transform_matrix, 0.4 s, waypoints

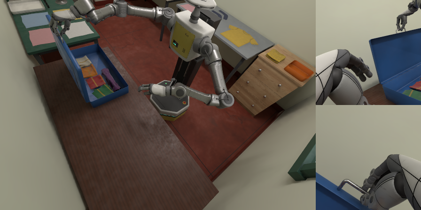R 910 -303 1208, 52 -3 -86, 86 -4 52, 0, tips 17 42 134, 25 59 135, 6 59 134, -11 45 63. L 631 209 1023, 39 -58 -72, -74 27 -62, 59, tips 12 -13 134, 26 -88 135, 7 -89 135, -11 -43 72. Base. Camera 999 658 1776, -42 -35 -84, -78 61 14
right matrix: 0.045 0.856 0.515 0.910 0.999 -0.037 -0.026 -0.303 -0.003 0.516 -0.857 1.208; gripper: 0.000; thumb: 0.017 0.042 0.134; index: 0.025 0.059 0.135; middle: 0.006 0.059 0.134; ring: -0.011 0.045 0.063
left matrix: -0.549 -0.741 0.387 0.631 -0.769 0.267 -0.581 0.209 0.327 -0.616 -0.716 1.023; gripper: 0.059; thumb: 0.012 -0.013 0.134; index: 0.026 -0.088 0.135; middle: 0.007 -0.089 0.135; ring: -0.011 -0.043 0.072
base: 0.000 0.000 0.000

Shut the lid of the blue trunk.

right matrix: 0.044 0.860 0.509 0.909 0.999 -0.036 -0.025 -0.303 -0.004 0.509 -0.861 1.209; thumb: 0.018 0.045 0.133; index: 0.025 0.057 0.135; middle: 0.006 0.057 0.133
left matrix: -0.545 -0.745 0.386 0.632 -0.772 0.266 -0.577 0.210 0.327 -0.612 -0.720 1.023; thumb: 0.013 -0.014 0.134; index: 0.026 -0.087 0.135; middle: 0.007 -0.087 0.135; ring: -0.011 -0.043 0.071
base: -0.023 0.000 -0.001
